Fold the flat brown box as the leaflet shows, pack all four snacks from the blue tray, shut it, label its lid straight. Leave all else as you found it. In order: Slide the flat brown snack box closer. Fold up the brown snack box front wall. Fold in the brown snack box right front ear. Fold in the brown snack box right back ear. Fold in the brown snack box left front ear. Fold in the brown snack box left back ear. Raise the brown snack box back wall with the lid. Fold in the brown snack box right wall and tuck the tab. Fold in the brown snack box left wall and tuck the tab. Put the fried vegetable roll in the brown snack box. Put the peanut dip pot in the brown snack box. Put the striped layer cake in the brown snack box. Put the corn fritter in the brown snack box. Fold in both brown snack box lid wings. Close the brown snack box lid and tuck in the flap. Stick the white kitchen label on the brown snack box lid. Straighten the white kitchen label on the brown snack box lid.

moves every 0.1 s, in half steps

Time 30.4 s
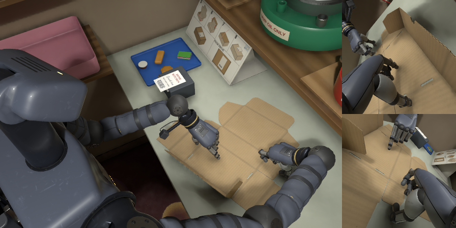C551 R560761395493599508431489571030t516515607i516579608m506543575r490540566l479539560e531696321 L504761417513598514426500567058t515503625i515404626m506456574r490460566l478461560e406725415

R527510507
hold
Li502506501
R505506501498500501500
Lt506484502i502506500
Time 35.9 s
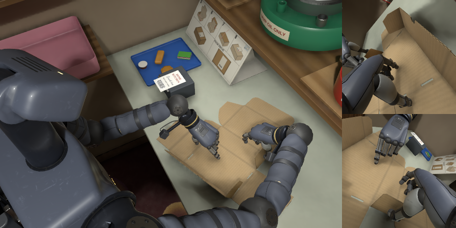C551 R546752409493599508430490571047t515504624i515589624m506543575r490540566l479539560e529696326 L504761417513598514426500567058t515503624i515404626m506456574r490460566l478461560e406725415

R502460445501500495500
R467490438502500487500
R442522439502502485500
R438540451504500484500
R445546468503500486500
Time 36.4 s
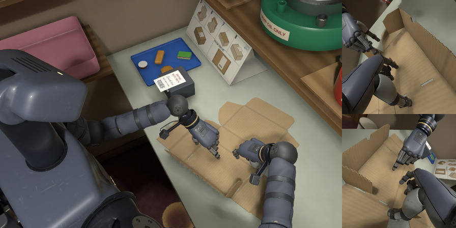C551 R536752394506599510430497571047t515504624i515590624m506543575r490540566l479539560e530703300 L504761417513598514426500567058t515503624i515404625m506456574r490460566l478461560e406725415

R459548483503500489500
R475548494504500491500
R490542499
R501536502
R505534504t499500500
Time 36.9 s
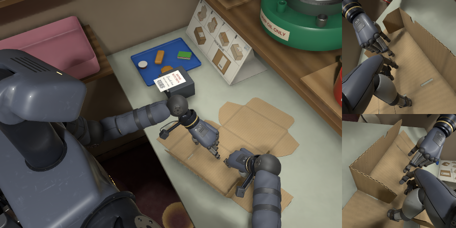C551 R529761391513598513430500572049t515502623i515589624m506543575r490540566l479539560e526708294 L504761417513598514426500567058t514503624i515404625m506456574r490460566l478461560e406725415

R505542501t500502500
R507542500i500500501
Rt500503500 Li503503501
Rt500504500i501500501 Lt508488502
hold
L495532503493500504500t504490501i502508500
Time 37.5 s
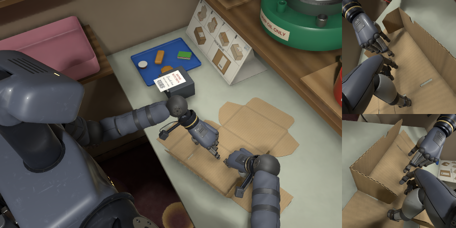C551 R529761391514598513430500572049t515502623i514589624m506543575r490540566l479539560e526708294 L503761416513598515426500567057t513502625i514403625m506456574r490460566l478461560e406725415

Rt499505499i501500501 L486510508489494509500t502490496i501513491
L472494519485486514500t503489492i501514490
L458492530488478514500t503490486i501512484
L446498535490472515500t501492486i500503492
Rt497505500 L439506539493468516500t500496491i500502494
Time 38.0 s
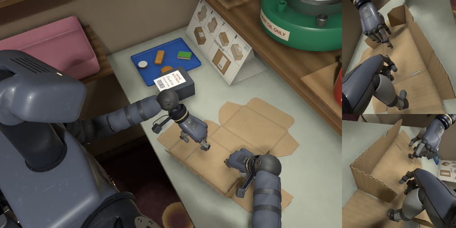C551 R530761391513598513430500572048t515503623i515591624m506543575r490540566l479539560e527708294 L491760422499600507415496552032t516486610i515421610m506456574r490460566l478461560e400725417

Ri500498501 L441510534496468516500t500494497i501504499m500500499r500500499
L444510520498468515500t500500499i501501498m500501500r499500500e455508483
Ri500498501 L448510503499466514500t500500499i500500499
Rt498506499 L453510489501464513500
L459508478502464511500
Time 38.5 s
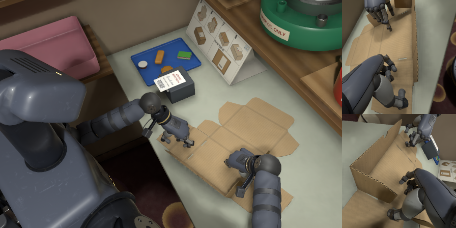C551 R530761391513598513430500572048t515503623i515590624m506543575r490540566l479539560e526708294 L474761422485599503404485522030t516484607i516422607m506457574r490460566l478461560e387728412

L466508467501466506500m500499500
L482508459499470503500r501500500
Rt498506500i500497500 L511508461499476503500
L531506470499484503500
L533506489
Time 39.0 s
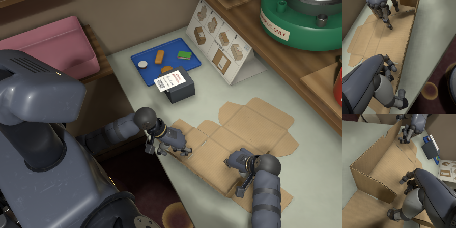C551 R529761391514598513430500572048t515503623i515590624m506543575r490540566l479539560e526708294 L473761412483599500401483500030t516484607i516422607m506456574r490460566l478461560e383731400

L529506508
Ri501496501 L529504520500504500500
L532504525500506500500
L538504524498508501500
Rt498507500 L545502520498510501500
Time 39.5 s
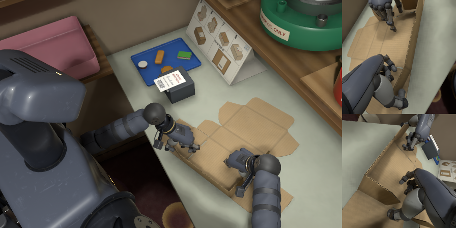C551 R529761391514598513430500572048t515503623i515590624m506543575r490540566l479539560e526708294 L481761416483599501402483504030t516484607i516422607m506456574r490460566l478461560e391731404

L549500512499510498500
Rt498508500 L550498502500514496500
L549496492499516494500e526492519
L547496481498518489500e519490524
L543498474497520488500
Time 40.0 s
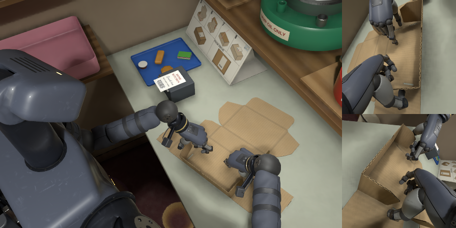C551 R529761391513598513430500572048t515503624i515590624m506543575r490540566l479539560e526707294 L493759413490599503402490519030t516484607i516422607m506456574r490460566l478461560e399728409

L536502467497522488500
Rt499509500 L529504464495526484500
L524506462492528484500
L517508462491530485500t501500500
Ri500496500 L510508463491530485500
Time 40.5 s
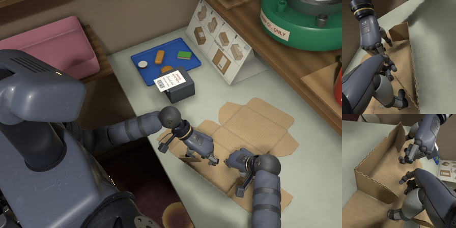C551 R529761391513598513430500572048t515503624i515590624m506543575r490540566l479539560e526708294 L499759401505600498410505544031t516485607i516422607m506456574r490460566l478461560e400728409

Rt499510500 L505508469492528486500
L501508478494526490500
Ri500496501 L501508486494522494500
L502506492495516496500
hold
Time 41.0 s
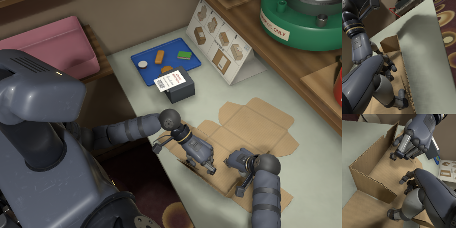C551 R529761391514598513430500572048t515503624i515590624m506543575r490540566l479539560e526707294 L498760395511599492421514560031t516485607i516422607m506456574r490460566l478461560e399728411

Rt499511500
Ri500495501
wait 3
Rt499512500 L509508506
L510510508
Rt500512500 L510508508
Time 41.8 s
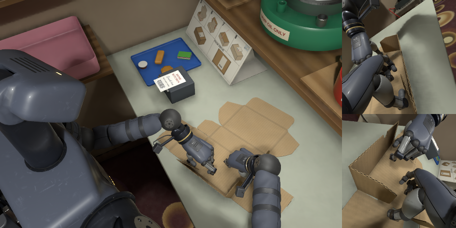C551 R529761391514598513430500572048t515503624i515590624m506543575r490540566l479539560e526708294 L498761396512599492422514560031t516485607i516422607m506456574r490460566l478461560e399728411

hold
Rt500513500
hold
hold
L506502513502502503500
L506498525503502505500
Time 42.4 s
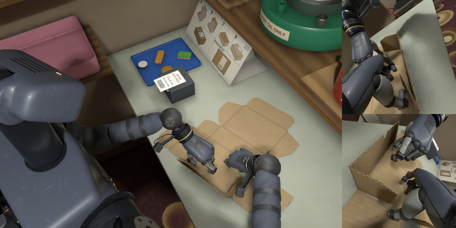C551 R529761391514598513430500572048t515503624i515590624m506543575r490540566l479539560e526708294 L499760397511599493422513561031t516485607i516422607m506456574r491460566l478461560e400728411

L503496540505500509500
Rt500514500 L496492551506500510500
R504528502498500504500 L493492570505500509500
R501506506494500506500i501494501 L496496594499500503500
R490490515492500510500t501512500 L511502603497502499500
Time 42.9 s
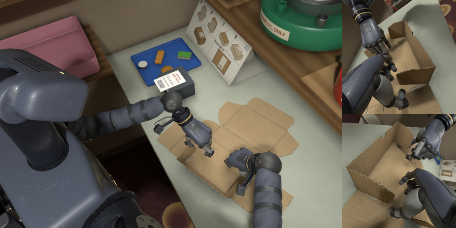C551 R529761392511599510430500571036t515513624i515587625m506543575r490540566l479539560e527707295 L497758416505600496421507561031t516485607i516422607m506456574r491460566l478461560e401724420

R470482523488500512500 L534502599498504497500
R457484514488500512500t499493500i500502500 L538504594498506497500
R453496496489500513500t499489500i499504499 L531510593498506497500
R463512485492500510500i499504499 L525516595499506498500
R478520487494500506500i500503499 L520520598499506498500
